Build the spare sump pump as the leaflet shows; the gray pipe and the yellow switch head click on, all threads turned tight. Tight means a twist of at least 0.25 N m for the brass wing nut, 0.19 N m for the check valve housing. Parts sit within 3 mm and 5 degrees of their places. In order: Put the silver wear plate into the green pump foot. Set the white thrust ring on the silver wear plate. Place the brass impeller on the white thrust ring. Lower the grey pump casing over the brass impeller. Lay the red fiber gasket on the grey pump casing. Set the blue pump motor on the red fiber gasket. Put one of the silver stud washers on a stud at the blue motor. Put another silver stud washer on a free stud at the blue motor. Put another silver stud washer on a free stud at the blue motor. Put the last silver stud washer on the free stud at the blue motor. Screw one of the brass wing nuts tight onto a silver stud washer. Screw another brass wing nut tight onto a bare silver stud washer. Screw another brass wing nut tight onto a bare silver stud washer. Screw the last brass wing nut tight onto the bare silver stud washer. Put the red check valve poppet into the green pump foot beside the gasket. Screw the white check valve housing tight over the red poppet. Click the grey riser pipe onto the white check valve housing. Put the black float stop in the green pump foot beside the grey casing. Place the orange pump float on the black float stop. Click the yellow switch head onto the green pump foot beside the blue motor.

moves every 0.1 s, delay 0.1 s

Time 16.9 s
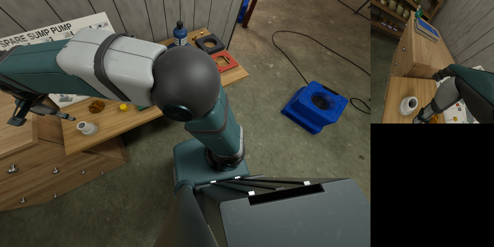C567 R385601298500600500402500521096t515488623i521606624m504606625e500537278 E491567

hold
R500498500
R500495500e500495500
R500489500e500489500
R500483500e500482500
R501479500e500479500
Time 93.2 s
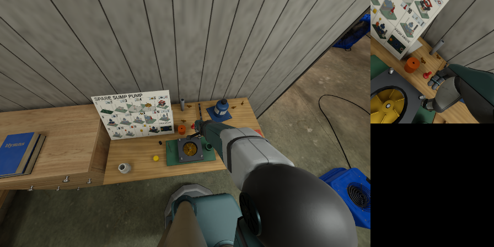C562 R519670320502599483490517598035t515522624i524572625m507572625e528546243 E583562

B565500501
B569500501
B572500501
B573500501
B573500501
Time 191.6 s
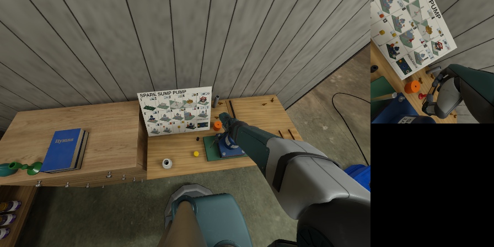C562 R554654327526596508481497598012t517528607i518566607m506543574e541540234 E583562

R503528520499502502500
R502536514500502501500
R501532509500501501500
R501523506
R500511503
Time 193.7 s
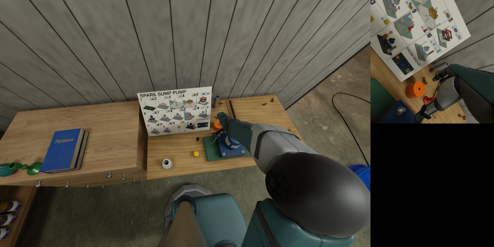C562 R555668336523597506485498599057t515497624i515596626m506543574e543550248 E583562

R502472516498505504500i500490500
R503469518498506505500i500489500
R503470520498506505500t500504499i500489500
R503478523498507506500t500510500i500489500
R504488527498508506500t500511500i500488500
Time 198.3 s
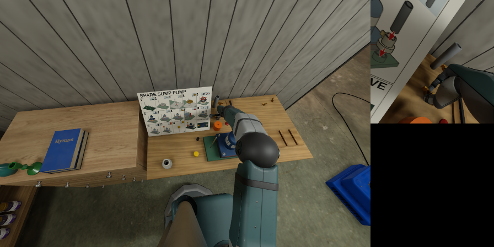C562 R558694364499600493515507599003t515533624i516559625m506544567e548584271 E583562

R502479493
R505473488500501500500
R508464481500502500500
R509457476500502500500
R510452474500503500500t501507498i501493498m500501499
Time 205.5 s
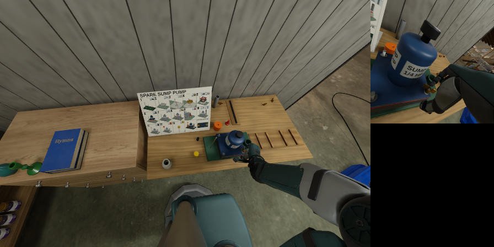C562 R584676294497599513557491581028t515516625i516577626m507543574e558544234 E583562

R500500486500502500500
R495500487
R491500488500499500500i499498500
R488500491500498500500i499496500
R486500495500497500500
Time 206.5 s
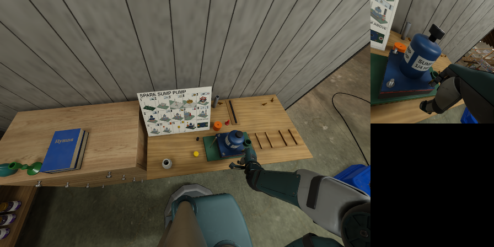C562 R578676289497599513555491583027t515516625i514574625m507543574e555542233 E583562

R503500515i502501501
R508501513i501504501
R511501510500501500500i500507501
R513500505500503500500i499508501
R514500500500503500500i499509501
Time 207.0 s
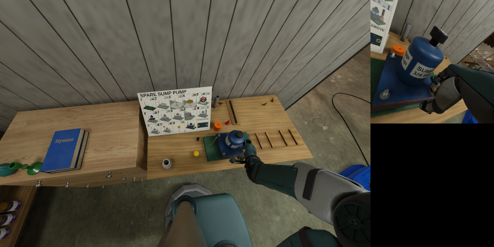C562 R580676295497599514554490583025t515516625i517570625m507543574e556544235 E583562

R513500494500503500500i499508500
R510500490500503500500
R506500486500503500500i498504500
R502500485i498501500
R497500486500501500500i498499500
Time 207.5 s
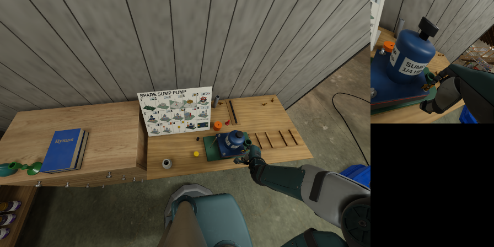C562 R585676291498599514559490580031t515516625i516581625m507543574e558544234 E583562

R493500488i499496500
R489500491500499500500i500495500
R487500495500497500500i500493500
R486501501499496500500i501492500
R487501506499496500500i501491499
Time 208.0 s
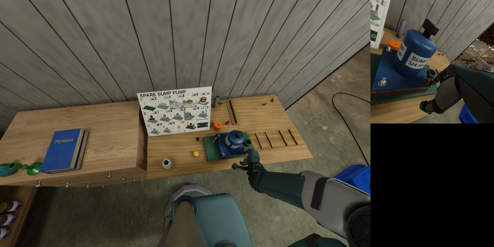C562 R581676287498599514558490581032t515516625i514583626m507543574e557542232 E583562

R489501510500497500500i503492499
R492501514500497500500
R497500516
R503500516i501502501
R508500514500500500500i501504501
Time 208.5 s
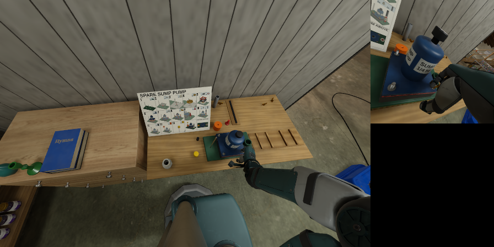C562 R578676291497599513554490584026t515516625i515571624m507543574e556543235 E583562

R511500511500501500500i500506501
R513500506500503500500i500508501
R514501500500503500500i499509501
R513501494500504500500i499507501
R510500490500504500500i498506500
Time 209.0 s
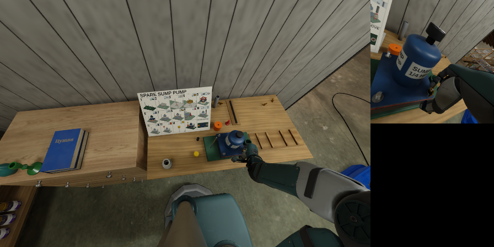C562 R583676295497599513556491582028t515516625i517575625m507543574e557544235 E583562

R506499487i498503500
R502500486500502500500
R497500486i499498500
R494500487500500500500i499496500
R490500491500499500500i499495500
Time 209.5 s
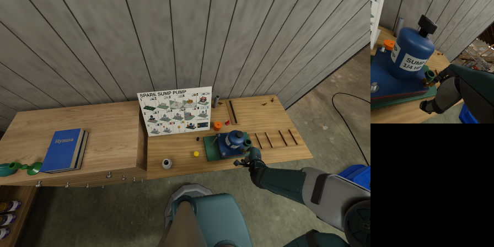C562 R584676289497599514559490580031t515516625i515583626m507543574e558543233 E583562

R487500495500497500500i500493500
R486500500500496500500i501492499
R487500505500496500500i502491499
R489500510500497500500i502492499
R492501514500497500500
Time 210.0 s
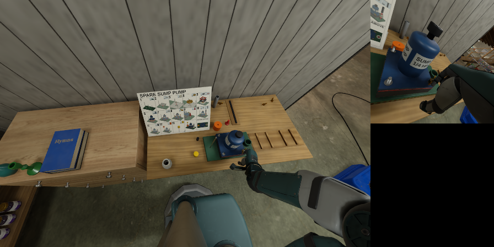C562 R579676287497599514556490582029t515516625i514578625m507543574e556543233 E583562

R498501516i502499500
R503501516
R507500514i501504501
R510500511500501500500i500506501
R513500506500502500500i500508501
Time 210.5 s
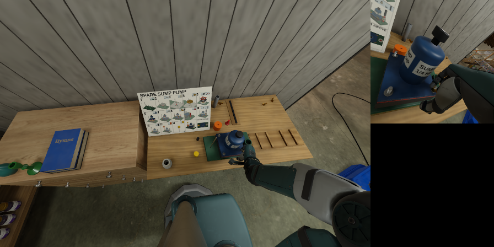C562 R579676294497599514554490584025t515516625i516570624m507543574e556544236 E583562

R514500501500503500500i499508501
R513500495500504500500i499507501
R511500491500504500500
R507500488500503500500i498504500
R503500486500502500500i498501500
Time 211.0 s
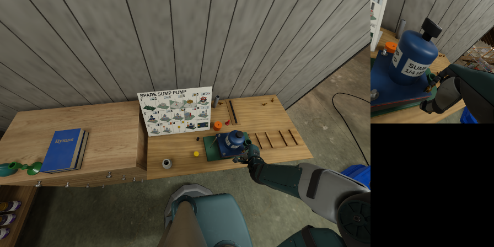C562 R584677293497599514558490581030t515516625i516579626m507543574e558544235 E583562

R498500485
R494500487i499497499
R490500490500499500500i499495499
R487500494500498500500i500494499
R486500500500497500500i501492500
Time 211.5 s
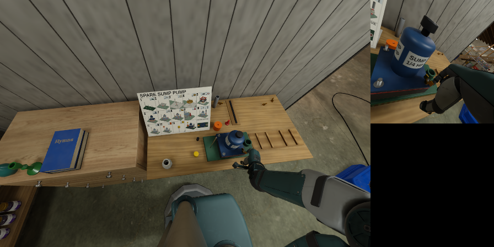C562 R582677287498599514559490580032t515516625i514583625m507543574e558543233 E583562

R487500505500496500500i501492500
R489500510499496500500i502492500
R492500513499497500500i502493500
R497500515500498500500i502496500
R502500516i502500500
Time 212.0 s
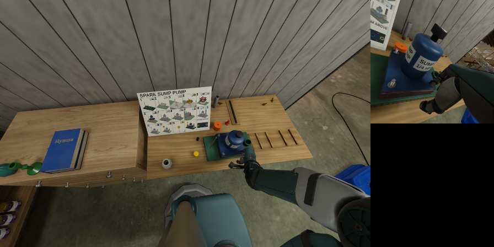C562 R577677289497599513554491583027t515516625i514573625m507543574e556543234 E583562

R506501515i501503500
R510500512500501500500i501506500
R513500506500502500500i500508501
R514500502500503500500i499509501
R513501496500503500500i499509501
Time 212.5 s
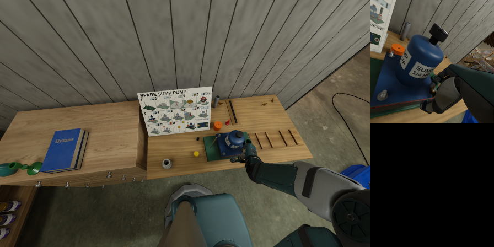C562 R581677295497599513555491583026t515516625i517571625m507543574e557544236 E583562

R511500492500504500500i498507500
R508500488i498505500
R504500486500503500500
R502500490i499500500
Ri499497500
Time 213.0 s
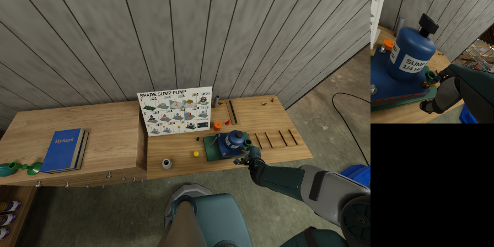C562 R585677291497599514559491580031t515516625i515582625m507543574e559544234 E583562

R501500498i499495500
Ri499494500
R500500498i500493500
R497500494500500500500
R493500490i500493499
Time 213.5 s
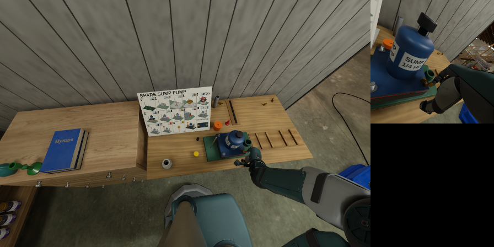C562 R585677290497599514560491580031t515516625i515581626m507543574e559544234 E583562

R491500490500499500500i500493499
R491500494i501491499
R492500496500498500500i501489499
R493500497i502488499
R494500498i502487499
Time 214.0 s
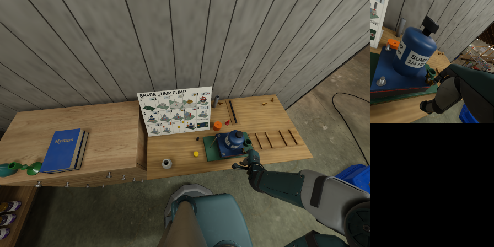C562 R582677287497599514559490580031t515516625i513582625m507543574e558543233 E583562

R494500499i503486499
Ri503485499
Ri504484499
R496500499499499500500i504483499
Ri504483498
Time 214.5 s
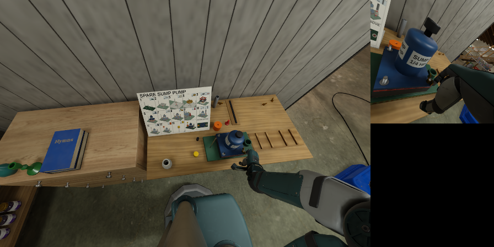C562 R581677286497599514558490581031t515516625i513581625m507543574e557543233 E583562

hold
R496500499i503483498
R500500500500500500500i503483498
R503499501500501500500
R504495501i503485497
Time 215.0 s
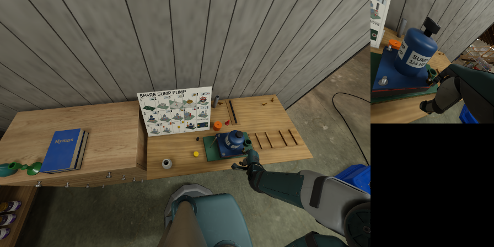C562 R582677287497599514558490581029t515516625i515577626m507543574e557543233 E583562

R502490502
R501487502i501494499
R500487502i500502501
R500492501500500500500i498510502
Ri498512502
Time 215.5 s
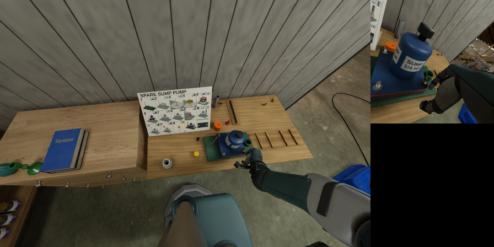C562 R584673287498599514559490580022t515516625i518564624m507543574e556541229 E583562

Ri498510501
hold
R501498500t500508500i500495500
R501492502i500495500
R503487507500499499500t500507500i500495500
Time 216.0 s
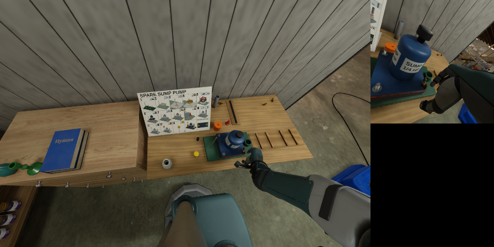C562 R583672287497599513559491580026t515518625i515575625m507543574e555540228 E583562

R507488519499497498500t500505499i500496499
R512493532498495498500t501516496i502484497m500500498
R517497544498494497500t500505498i500495499m499500500
R519499551498493496500t501512497i501489497m500500498
R519500553498493496500t499492502i499507502m500500502
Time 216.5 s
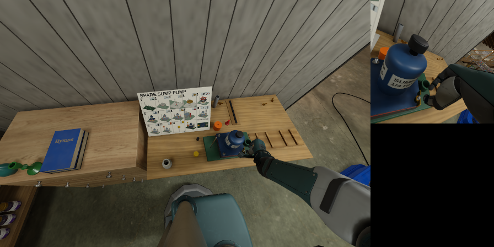C562 R588667300500599511554491584003t516534622i516561624m506543573e555541230 E583562

R518500554498492495500
R514499556498491495500
R509499556499491495500
R504500557499491495500
R499500557499490495500
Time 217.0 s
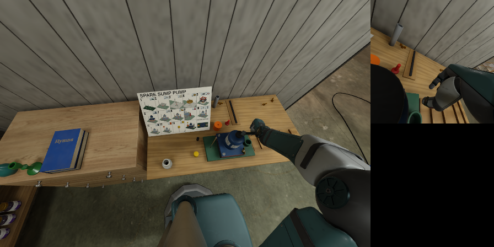C562 R597667328506600507540491591014t515526624i516567626m506543575e560551244 E583562

R494500558498489495500
R489500557499489495500
R486501556499489496500
R484502556499489496500
R485509554499490495500
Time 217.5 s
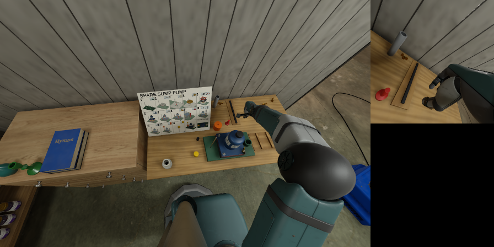C562 R594667357513599505522492597014t515526624i516568626m506543575e559566258 E583562

R487517552500490495500
R490525546500492496500
R494530538500494497500
R497527526500496498500
R499520516
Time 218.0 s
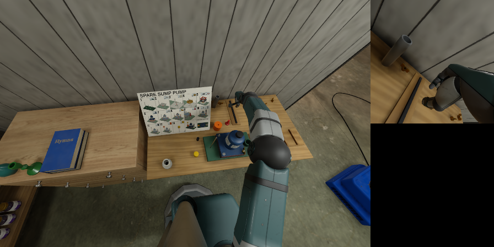C562 R589677381519598505506494600014t515526624i516568626m506543575e558592271 E583562

R500511507501499499500
hold
hold
R499500500
hold
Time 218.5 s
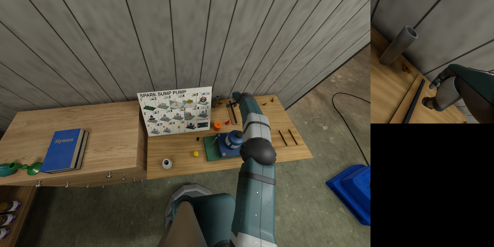C562 R588682386520598506503493600014t515526624i516568626m506543575e558601274 E583562

R500500500 B501500500
B507500500
B518500500
B532500500
B544500500
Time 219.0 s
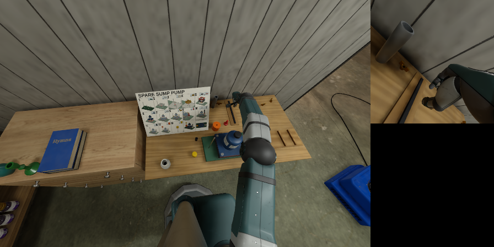C562 R589682386521598506503493600014t515526624i516568626m506543575e557601274 E583562

B554500501
B561500501
B566500501
B567500501
B565500501
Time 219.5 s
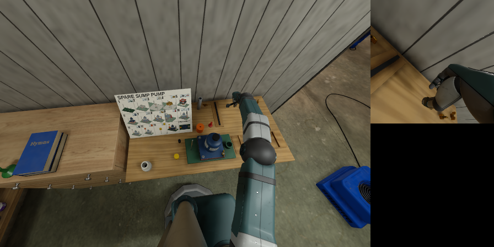C562 R588682386520598506503493600014t515526624i516568626m506543575e554601273 E583562

B561500501
B553500501
B543500501
B531500500
B518500500
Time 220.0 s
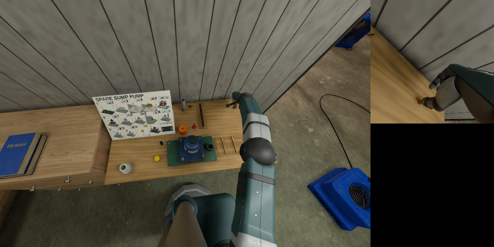C562 R588682386520598506503493600014t515526624i516568626m506543575e556602274 E583562

hold
hold
hold
hold
hold
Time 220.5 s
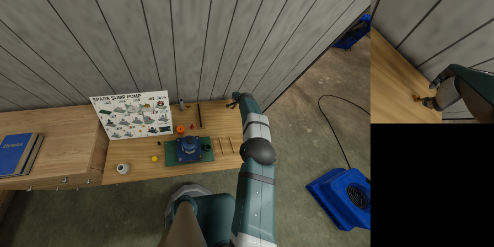C562 R588682386520598506503493600014t515526624i516568626m506543575e558602274 E583562

hold
hold
R502508499
R504516499
R504521499500501500500
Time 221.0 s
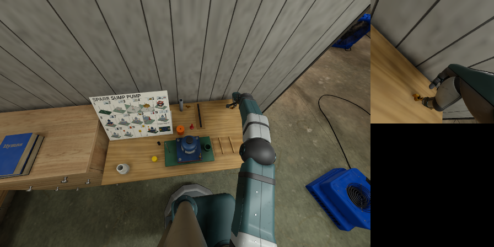C562 R589684386520598506504493600014t515526624i516568626m506543575e558602274 E583562

R503521500
R502520500
R501517500
R500510500
hold
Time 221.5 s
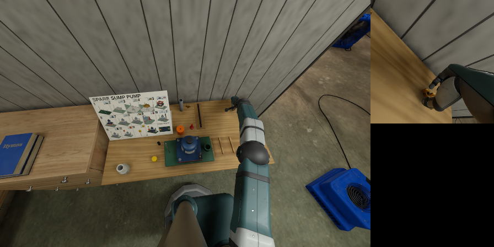C562 R590694386520598506504493600014t515526624i516568626m506543575e559611274 E583562

hold
Rt501506500i500494500
hold
Rt500506500i500494500
Rt500505500i500494500
Rt500505500i500494500
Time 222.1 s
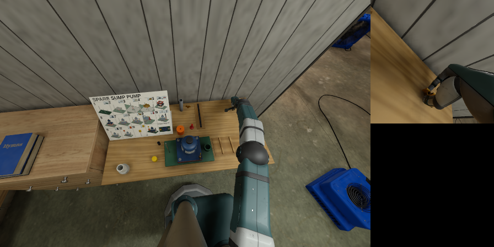C562 R590694386520598506504493600007t515531625i516562626m506543575e559612275 E583562

Rt500505500i501493500
Rt501504498i501495498m500500499
Rt501510497i502490496m500500497
Rt502516494i503485493
Rt502517494m500500497
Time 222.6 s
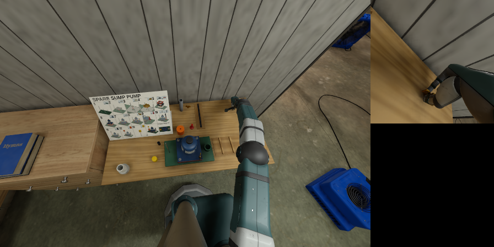C562 R590694386520598506504493600003t515532625i516558626m506543573e559612275 E583562

Rt502518494i502485494m500500497
Rt503516495m500500497
Rm500500497
Rm500500497
hold
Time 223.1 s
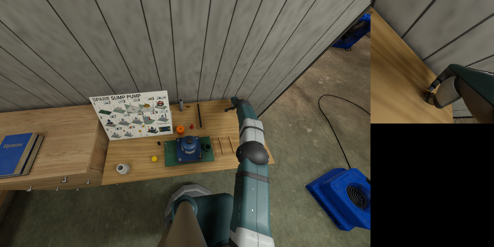C562 R590694386520598506504493600002t515533624i516557625m507543568e559612275 E583562

R500499499m500500497
R500494499
R500488498m500500497
R501479494
R501474487500501500500
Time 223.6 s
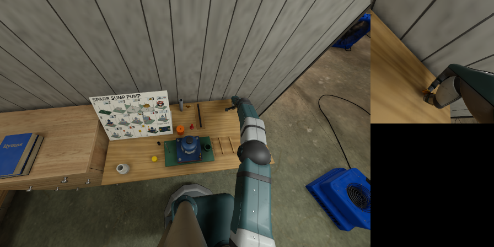C562 R590691385520598506504493600002t515533624i516557625m507544564e559609274 E583562

R501470476m500501499
R501469464500502500500
R501473455500502500500
R501477449499503500500
R502481447499503500500
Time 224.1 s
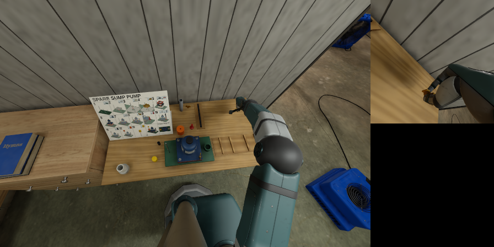C562 R590677369521598506507492599003t515533624i516557625m507545563e559582268 E583562

R503481447499503500500
R502482448499503500500
R502482448499504501500
R503483451499504501500
R503484456499503500500
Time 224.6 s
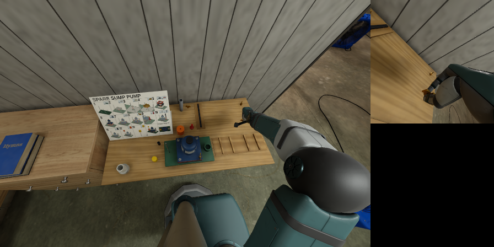C562 R591668342521598505513492599003t515533624i516557625m507545563e558558253 E583562

R503488466499502500500
R502492477499502500500
R501496488
R501499496
hold
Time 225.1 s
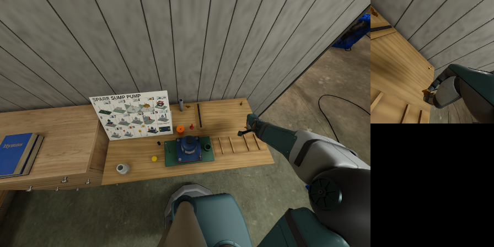C562 R591663329521598504516493598003t515533624i516557625m507545563e556549243 E583562

hold
B499500500
B492500500
B479500500
B464500500
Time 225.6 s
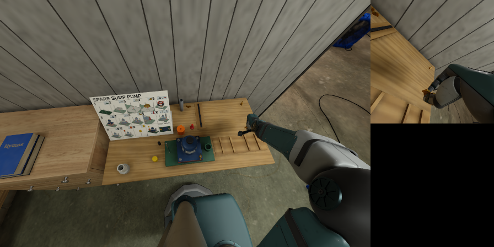C562 R591664329521598504516493598003t515533624i516557625m507545563e556549243 E583562

B451500501
B443500501
B438500500
B438500500
B442500500
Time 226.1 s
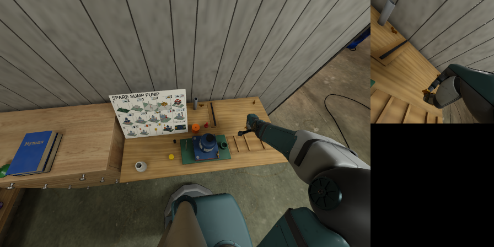C562 R592663329521598504516493598003t515533624i516557625m507545563e559549243 E583562

B450500501
B462500500
B476500500
B491500502
B499500511
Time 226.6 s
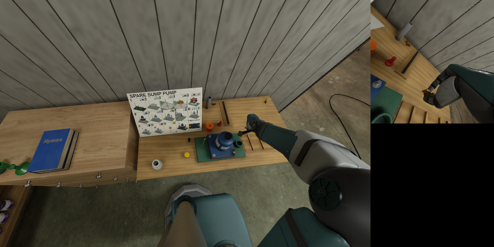C562 R592663329521598504516493598003t515533624i516557625m507545563e558549243 E583562

B501500527
B500500544
R497499501 B500500558
B500500567
R500500500 B500500572
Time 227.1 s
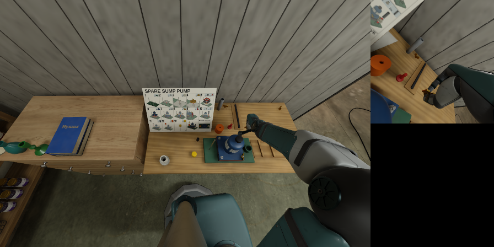C562 R592663329521598504516493598003t515533624i516557625m507545563e558549242 E583562

R499499500500500500500 B500500573
B500500570
B500500562
B500500550
R500500499 B500500534
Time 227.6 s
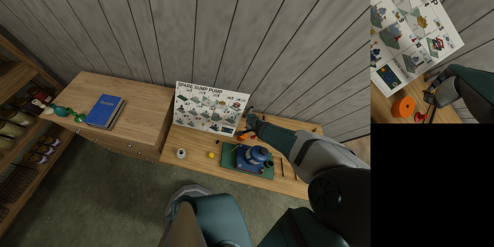C562 R591663329521598503516493599003t515533624i516557625m507545563e557549242 E583562

R501500499 B500500517
hold
R501500499
hold
hold
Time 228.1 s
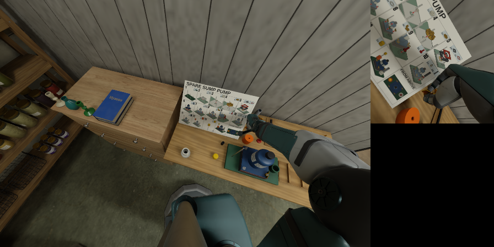C562 R592663329521598503516493598003t515533624i516557625m507545563e556549243 E583562

R499502492
R499504482499501500500
R499507469499502500500
R498509459499503500500
R497511454498503500500
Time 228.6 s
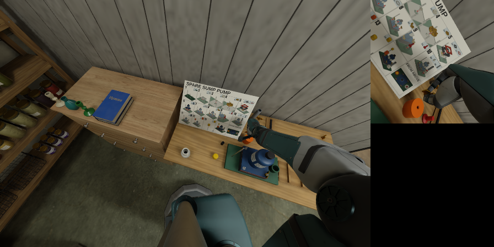C562 R591665320521598502518494598003t515533624i516557625m507545563e556547240 E583562

R498511455498503500500
R499509464498503500500
R499506475
R500502487
R500501495
